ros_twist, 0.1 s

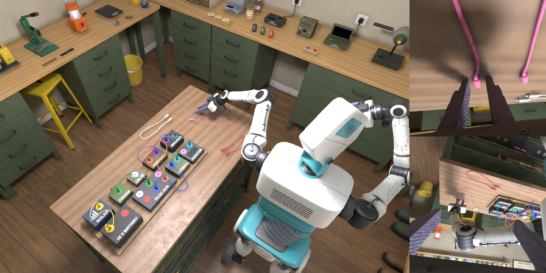R 381 21 381, -15 78 -61, -98 -19 0, 128. L 363 762 17, -17 69 -71, -97 -24 0, 28. Base. Camera -679 -2 1325, 52 36 -77, 58 -82 1

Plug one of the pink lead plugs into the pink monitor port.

right_twist: {linear: {x: 0.000, y: 0.000, z: 0.000}, angular: {x: 0.00, y: 0.00, z: 0.00}}
right_gripper: {position: 0.128}
left_twist: {linear: {x: -0.001, y: -0.001, z: -0.007}, angular: {x: 0.00, y: 0.00, z: 0.00}}
left_gripper: {position: 0.000}
cmd_vel: {linear: {x: 0.000, y: 0.000}, angular: {z: 0.00}}
